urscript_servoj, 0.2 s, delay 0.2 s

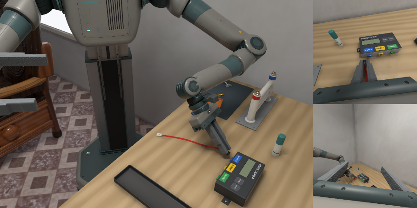R joints 56 30 -17 80 -61 81 -42, 690 -153 462, 4 100 -7, 99 -5 -15, 128. L joints 46 52 -78 122 -164 98 108, 567 370 40, 51 43 -74, 65 -76 0, 13. Torso joints 764. Camera 1172 -12 728, -79 17 -59, 20 98 0
servoj([0.9752, 0.5299, -0.2980, 1.4046, -1.0699, 1.4192, -0.7370]) # right
rq_move(0) # right
servoj([0.8103, 0.9104, -1.3578, 2.1247, -2.8692, 1.7105, 1.8835]) # left
rq_move(230) # left
set_torso([0.764])

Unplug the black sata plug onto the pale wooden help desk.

servoj([0.9781, 0.5275, -0.2998, 1.4014, -1.0711, 1.4192, -0.7367]) # right
servoj([0.8351, 1.0491, -1.4356, 2.1237, -2.8632, 1.5629, 1.9127]) # left
rq_move(255) # left
